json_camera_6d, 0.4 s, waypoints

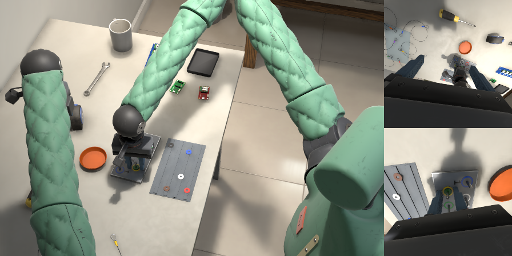R -168 111 1480, 0 62 78, -99 -10 7, 27. L -323 4 1223, 0 63 78, 12 -77 62, 110. Camera 1254, 1 -62 -78
{"right": {"position": [-0.168, 0.111, 1.480], "rotation": [-0.121, 0.778, -0.616, -0.993, -0.097, 0.071], "gripper": 0.027}, "left": {"position": [-0.323, 0.004, 1.223], "rotation": [-0.993, -0.094, 0.070, 0.117, -0.775, 0.621], "gripper": 0.110}}

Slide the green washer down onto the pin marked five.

{"right": {"position": [-0.169, 0.101, 1.468], "rotation": [-0.121, 0.779, -0.615, -0.993, -0.097, 0.072], "gripper": 0.027}, "left": {"position": [-0.323, 0.004, 1.223], "rotation": [-0.993, -0.094, 0.070, 0.117, -0.775, 0.621], "gripper": 0.110}}
